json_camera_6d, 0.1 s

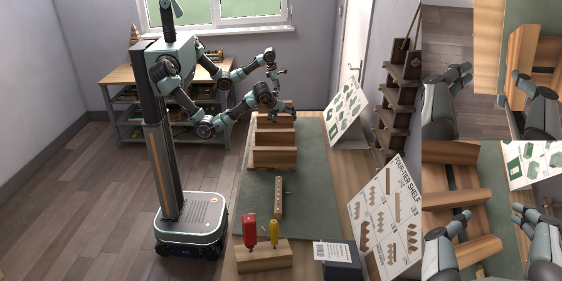R 356 -102 1583, 57 45 69, 82 -25 -51, 70, tips 0 -44 145, 12 43 146, -12 42 147. L 407 -302 2031, 27 83 48, -17 53 -83, 69, tips 0 44 146, 12 -42 146, -12 -43 147. Base. Camera 1784, -10 -86 -51
{"right": {"position": [0.356, -0.102, 1.583], "rotation": [0.057, -0.858, 0.511, 0.821, -0.251, -0.513], "gripper": 0.070, "thumb": [0.000, -0.044, 0.145], "index": [0.012, 0.043, 0.146], "middle": [-0.012, 0.042, 0.147]}, "left": {"position": [0.407, -0.302, 2.031], "rotation": [0.948, -0.142, -0.285, -0.170, 0.533, -0.829], "gripper": 0.069, "thumb": [0.000, 0.044, 0.146], "index": [0.012, -0.042, 0.146], "middle": [-0.012, -0.043, 0.147]}, "base": [0.000, 0.000, 0.000]}

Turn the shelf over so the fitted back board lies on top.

{"right": {"position": [0.346, -0.085, 1.572], "rotation": [0.322, -0.848, 0.422, 0.753, -0.040, -0.656], "gripper": 0.070, "thumb": [0.000, -0.044, 0.145], "index": [0.012, 0.043, 0.146], "middle": [-0.012, 0.042, 0.147]}, "left": {"position": [0.402, -0.295, 2.009], "rotation": [0.937, -0.175, -0.301, -0.170, 0.526, -0.833], "gripper": 0.069, "thumb": [0.000, 0.044, 0.145], "index": [0.012, -0.042, 0.146], "middle": [-0.012, -0.043, 0.147]}, "base": [0.000, 0.000, 0.000]}
